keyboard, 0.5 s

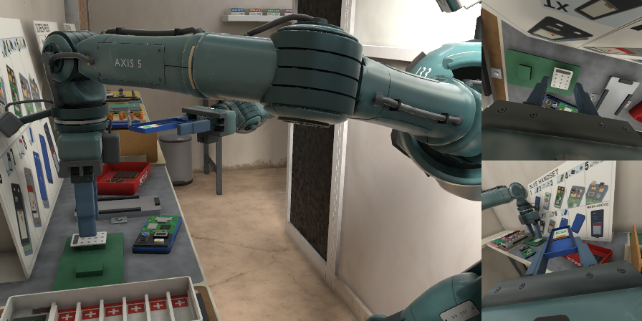R -129 183 913, -66 -1 -75, -75 0 66, 49. L -198 243 596, 0 100 -1, -23 1 97, 50. Base. Camera 286, 0 26 96, 100 -1 0

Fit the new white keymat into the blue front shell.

R> x12 L> a1 f7 s1
